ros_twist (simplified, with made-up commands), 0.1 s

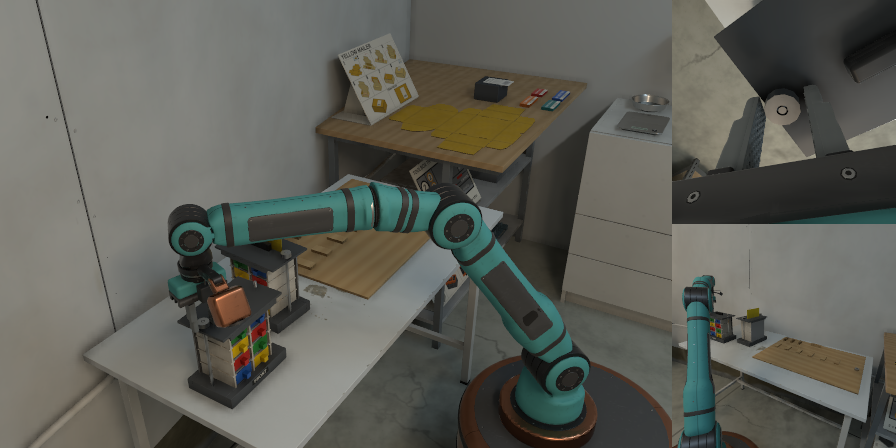R 860 384 210, 0 0 -100, -64 -77 0, 33. Base. Camera 350 1400 1045, 18 -86 -48, -98 -20 -2

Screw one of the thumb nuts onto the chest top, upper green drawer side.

twist: {linear: {x: 0.000, y: 0.000, z: 0.000}, angular: {x: 0.02, y: 0.00, z: 2.07}}
gripper: {position: 0.033}
cmd_vel: {linear: {x: 0.000, y: 0.000}, angular: {z: 0.00}}
